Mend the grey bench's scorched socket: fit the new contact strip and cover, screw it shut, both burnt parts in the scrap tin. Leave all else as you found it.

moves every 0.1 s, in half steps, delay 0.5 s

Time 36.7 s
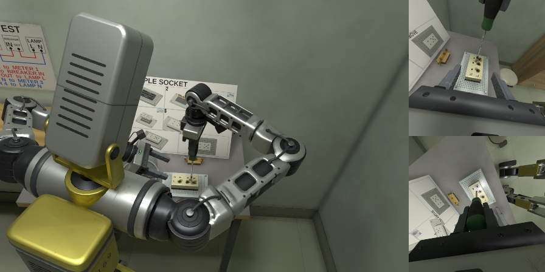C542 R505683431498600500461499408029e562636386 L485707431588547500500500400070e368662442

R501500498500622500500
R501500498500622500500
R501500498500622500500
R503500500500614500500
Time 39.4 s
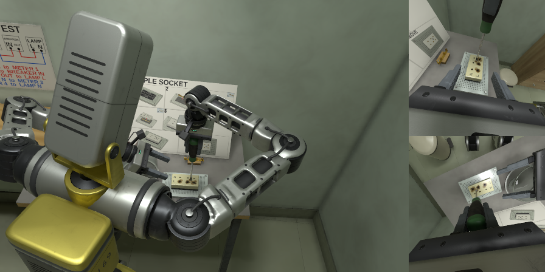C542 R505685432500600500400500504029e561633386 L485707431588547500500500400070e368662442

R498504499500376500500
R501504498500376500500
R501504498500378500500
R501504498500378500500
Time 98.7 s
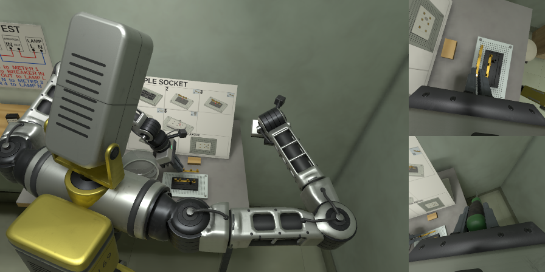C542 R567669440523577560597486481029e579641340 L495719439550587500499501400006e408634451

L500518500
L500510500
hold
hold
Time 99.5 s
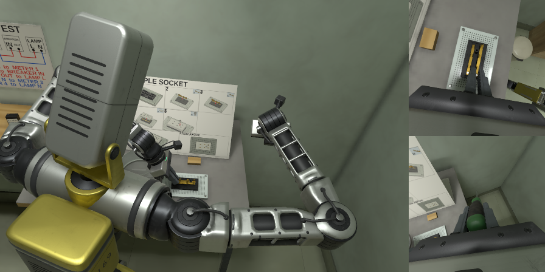C542 R567669440523577560597486481029e579641340 L493721429550586500499500400006e407637451

L506510500501500496500
L504512498500500494500
L500510500500500494500
L499508502
L500506500
L500504500
L499504502
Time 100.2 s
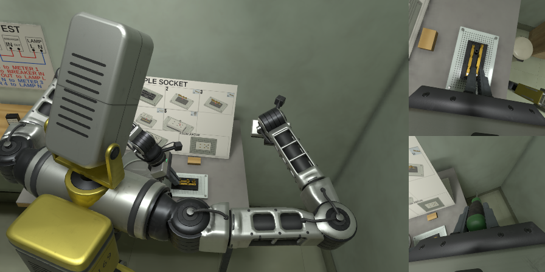C542 R567669440523577560597486481029e579641340 L494722429551586500499500400006e407639451

L496502502
L494502500
L497500500500500503500
L498502499501500508500
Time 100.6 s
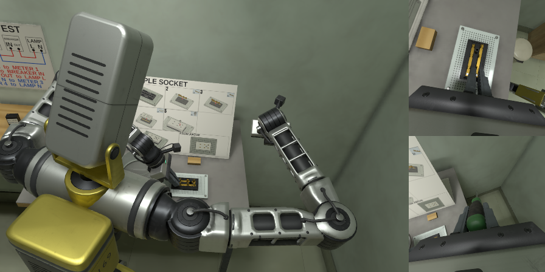C542 R567669440523577560597486481029e579641340 L494724429553585500499500400006e406641452

L500502500501500511500e524478497
L500502500499500510500
hold
hold
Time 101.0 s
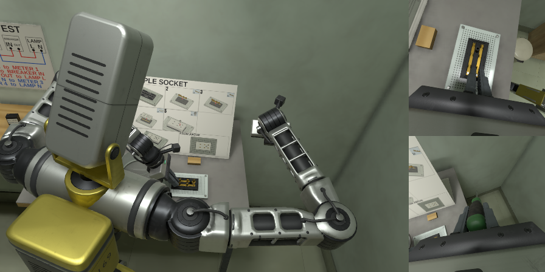C542 R567669440523577560597486481029e579641340 L493724429553585500499500400006e405642452

hold
L500502500502500501510
L500502500502500501504
hold
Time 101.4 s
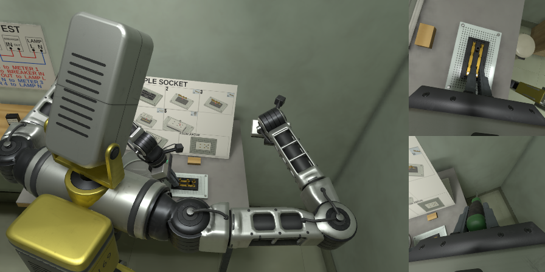C542 R567669440523577560597486481029e579641340 L493724429548588500499500400006e409639451

hold
hold
L502500501500500500500
hold
hold
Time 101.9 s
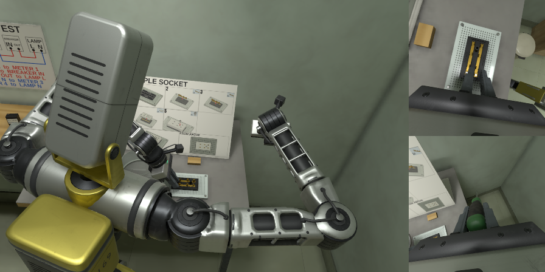C542 R567669440523577560597486481029e579641340 L493725429547588500499500400014e410638451

hold
L500500500
L500498500
L500484500
L500468500500500500540
L499460502499498502540e491466498
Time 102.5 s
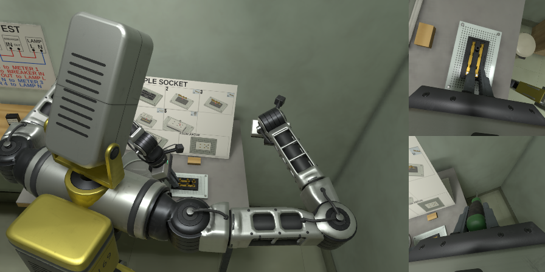C542 R567669440523577560597486481029e579641340 L493725429547588500499500400010e410638451

L493460505496492502540e490464496
L480454514487474502522e467462498
L465446525478456504500
L450436536469440508500
L438434544465428509500
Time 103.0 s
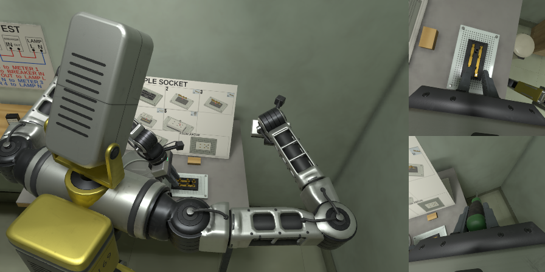C542 R567669440523577560597486481029e579641340 L493720429547588500499500400039e409636451

L427444550464422511500
L420460555464420511500e418478481
L415480561467420511500
L412494564468422512500
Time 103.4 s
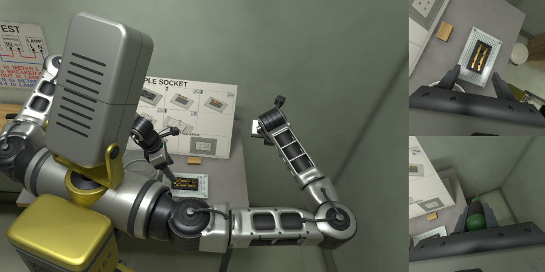C542 R567669440523577560597486481029e579641340 L487710433545589500523489403072e403629450

L411500563471422512500
L411500563472422510500
L412502564475422510500
L412502564477422511500e454500476
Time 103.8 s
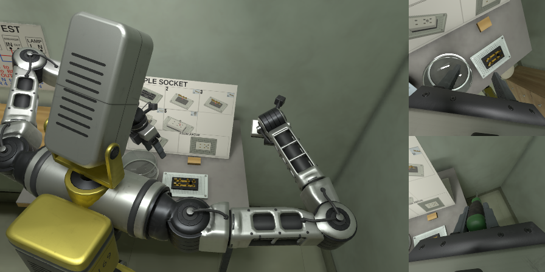C542 R567669440523577560597486481029e579641340 L472699444538592500572470437072e385623447

L412500564478422510500e459504477
L411500563478422510500e459518480
L411502563479422511500
L412502564482422511500e471520485
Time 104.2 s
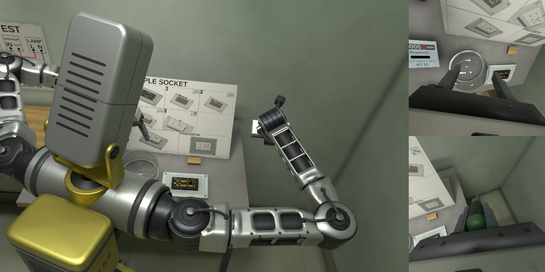C542 R567669440523577560597486481029e579641340 L452698457531595500595469494072e370624443

L412502564485420511500e476518487
L411502563485420511500
L411500563485420511500
L411500563486420509500
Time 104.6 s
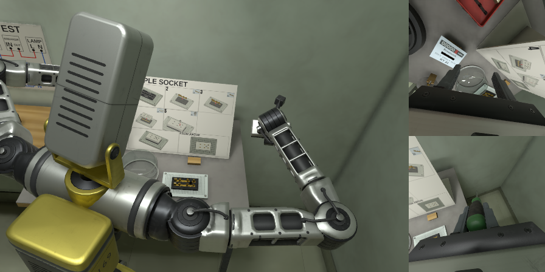C542 R567669440523577560597486481029e579641340 L433698471525597500583479553072e360626438

L412506561488418511500e500512503
L412514561489416512500e506516508
L416530559492414512500
L423546555495412512500
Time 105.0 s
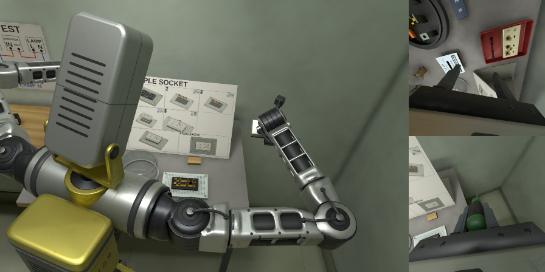C542 R567669440523577560597486481029e579641340 L414699484517599500539493592072e355630435

L434564548495414512500
L442574542496418510500
L454570534499430510500
L463556527502446507500
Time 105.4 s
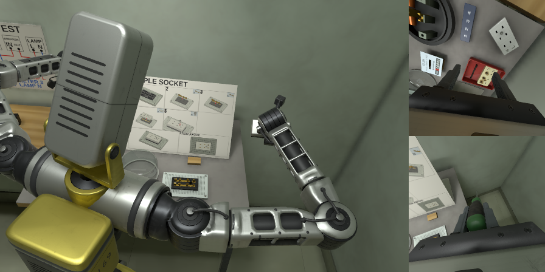C542 R567669440523577560597486481029e579641340 L395701497510600499479503598072e355632436

L480530514502470504500
L493510505
hold
hold
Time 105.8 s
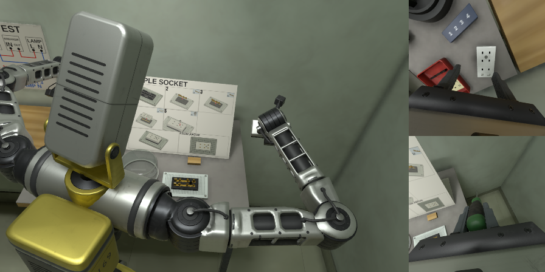C542 R567669440523577560597486481029e579641340 L381714507502600499426502567072e361637440

hold
hold
L500516500
L502530501
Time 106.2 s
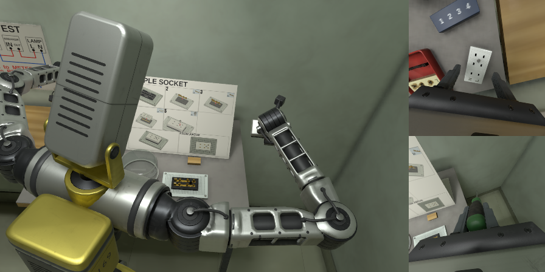C542 R567669440523577560597486481029e579641340 L378720510500600500414500551072e364641443

L502534501
L500530500
L500530500
L500528500
L500518500
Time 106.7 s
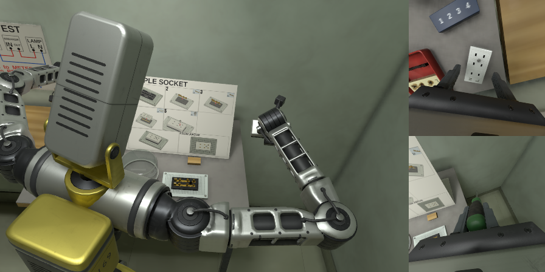C542 R567669440523577560597486481029e579641340 L378721510500600500414500552072e364642443

hold
hold
L500498500500500500460
L500500500500500500460
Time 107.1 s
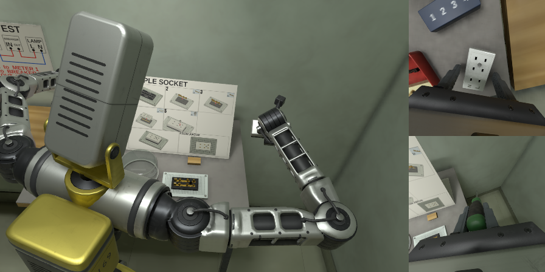C542 R567669440523577560597486481029e579641340 L378728510500600500414500552072e366646444

L500500500500500500460
L500500500500500500490
L500500500500500500490
L500500500500500500490
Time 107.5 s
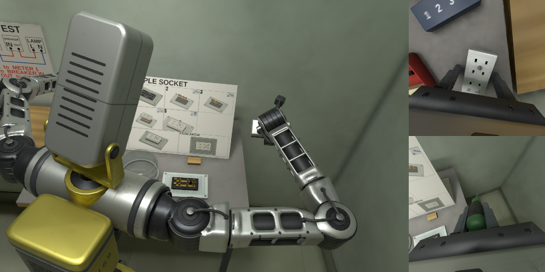C542 R567669440523577560597486481029e579641340 L378730510500600500414500552072e367647444

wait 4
L500478500
L503454500500502500500
L510440495500512500500
L519438487500528500500
L534430476500550500500e478454486
L547422467500568500500
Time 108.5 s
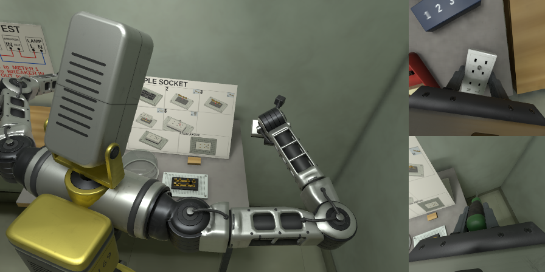C542 R567669440523577560597486481029e579641340 L378730510500600500414500552051e367647444

L558424458498578499500
L565432450497582500500
L571450440499584502500
L576466431500584500500
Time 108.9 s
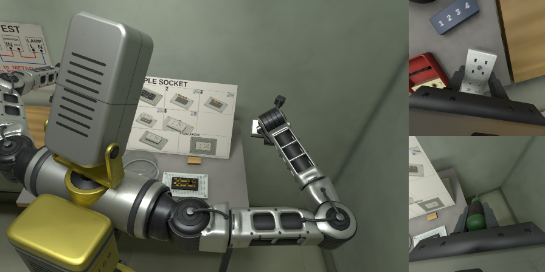C542 R567669440523577560597486481029e579641340 L380719509500600500420500560051e363641442

L579484425498582499500
L577494424498580499500e503484497
L576500423500578500500e509486502
L577500421500578500500
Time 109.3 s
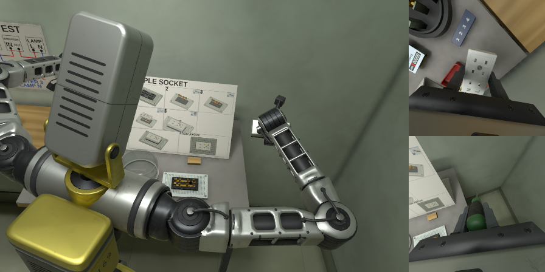C542 R567669440523577560597486481029e579641340 L392703500500600500463500593051e358632438

L578502422497578500500
L580502427497578500500
L585500431498578499500
L588500436498580499500e556488527
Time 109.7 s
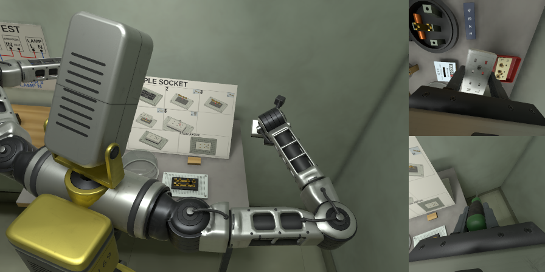C542 R567669440523577560597486481029e579641340 L408699485500600500524500597051e357629436

L593500443500580500500e571484531
L597500450500578500500e584490531
L600500455498578499500e590494528
L601500461498578499500
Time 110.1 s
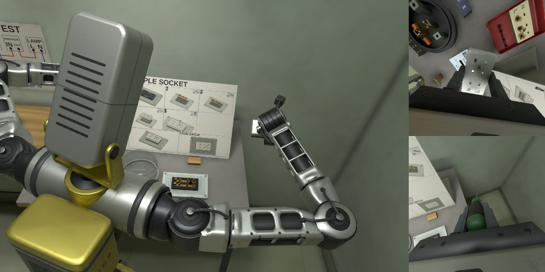C542 R567669440523577560597486481029e579641340 L425699468499600500573500568051e362627439

L603500465500578497500
L604500463501578498500
L602502462501578498500
L601506461500580500500
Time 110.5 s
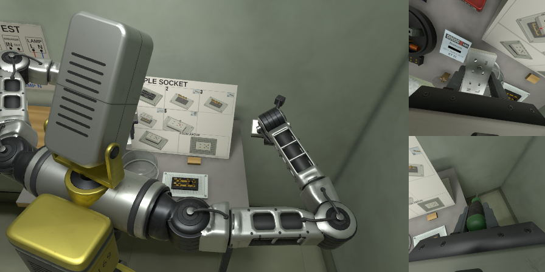C542 R567669440523577560597486481029e579641340 L445699456499600500599501515051e377624445

L595522461498582499500
L591540460498584499500
L580558461500582497500
L567568460501578498500e575540481
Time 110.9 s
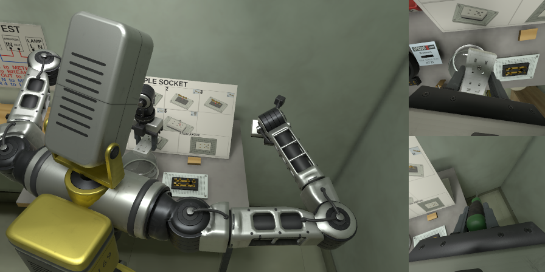C542 R567669440523577560597486481029e579641340 L467699448499600500591500458051e397625450

L553564467501566498500e562540480
L541554475501552498500e547536483
L522538487500530497500
L507526495
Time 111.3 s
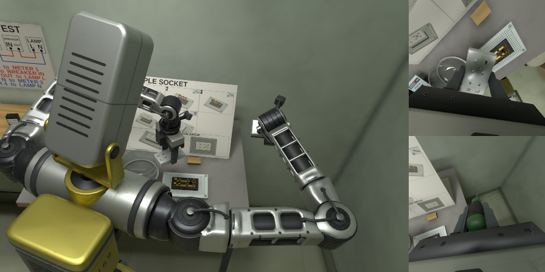C542 R567669440523577560597486481029e579641340 L487704439499600499551500414051e418631449

L500520500
L499516502
L499510502
hold
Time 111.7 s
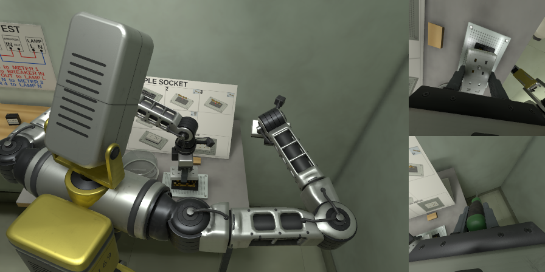C542 R567669440523577560597486481029e579641340 L500717432499600500504500400051e432640445

hold
hold
hold
L500504500
